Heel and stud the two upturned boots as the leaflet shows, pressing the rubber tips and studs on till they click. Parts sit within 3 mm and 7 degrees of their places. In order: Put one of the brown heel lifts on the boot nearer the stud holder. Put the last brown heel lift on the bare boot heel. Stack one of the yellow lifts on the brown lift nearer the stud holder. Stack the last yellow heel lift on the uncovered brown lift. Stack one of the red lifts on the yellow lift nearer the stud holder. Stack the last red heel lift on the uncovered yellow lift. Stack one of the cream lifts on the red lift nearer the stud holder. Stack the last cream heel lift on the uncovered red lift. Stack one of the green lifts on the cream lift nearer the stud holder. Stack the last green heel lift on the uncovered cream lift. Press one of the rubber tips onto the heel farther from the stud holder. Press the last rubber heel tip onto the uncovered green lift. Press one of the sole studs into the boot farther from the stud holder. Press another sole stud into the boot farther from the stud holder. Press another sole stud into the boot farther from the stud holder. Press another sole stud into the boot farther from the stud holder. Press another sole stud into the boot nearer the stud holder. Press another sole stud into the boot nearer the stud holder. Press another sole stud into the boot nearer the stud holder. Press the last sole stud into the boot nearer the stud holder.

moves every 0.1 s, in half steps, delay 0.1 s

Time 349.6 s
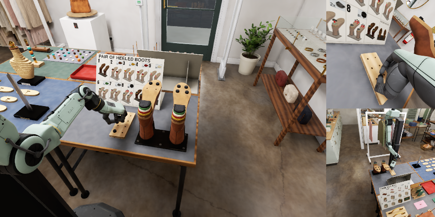C540 R440665418500600500590500544004t522538629i524569631m508553576r487551568e408593316

R513436508
R515438510
R518438512498498500500
R520436512498496500500
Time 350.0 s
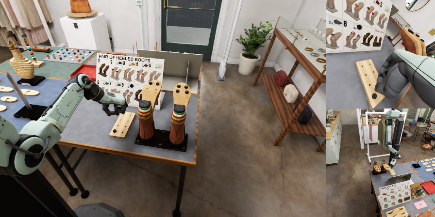C540 R443651419500600500589500545004t522538629i524569631m508553576r487551568e408593316

R517436510
R517436510500498500500
R517436510
R517438510500498500500
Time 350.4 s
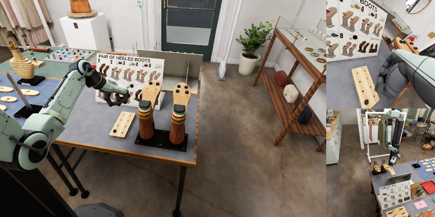C540 R447637422500600500588500547004t522538629i524569631m508553576r487551568e410592319

R519438510
R523438509500498500500
R525438509
R527440508498498500500
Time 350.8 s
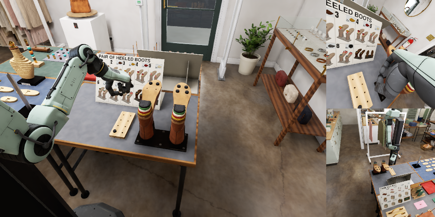C540 R451623424500600500588500548004t522538629i524569631m508553576r487551568e412591324

R531444508498498500500
R539450507500498500500
R549458506500498498500
R557470505500496498500
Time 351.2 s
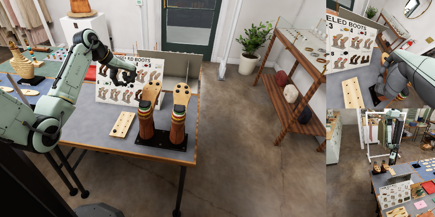C540 R458611425500600500587500550004t522538629i524569631m508553576r487551568e415589331

R563482504
R567494501500498500500
R567500501500498500500
R567502501
